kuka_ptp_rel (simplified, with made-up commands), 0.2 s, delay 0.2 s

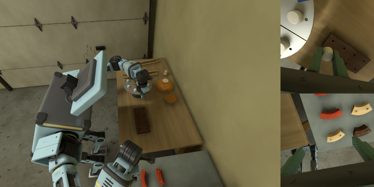R joints 140 70 -80 115 -73 111 -132, 420 -363 1025, 1 0 -100, 0 -100 0, 110. L joints 130 31 -84 91 97 -99 -97, 548 146 958, 0 -1 -100, 37 -93 1, 23. Torso joints 333. Base. Camera 429 -549 1769, 10 66 -74, 99 -15 0

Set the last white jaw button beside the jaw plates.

R: PTP_REL {A1 -0.01, A2 0.06, A3 0.00, A4 0.01, A5 -0.01, A6 -0.01, A7 -0.05}
L: PTP_REL {A1 -0.44, A2 5.17, A3 0.90, A4 -0.38, A5 -0.92, A6 -1.39, A7 -5.54}
L: GRIP(1.4)
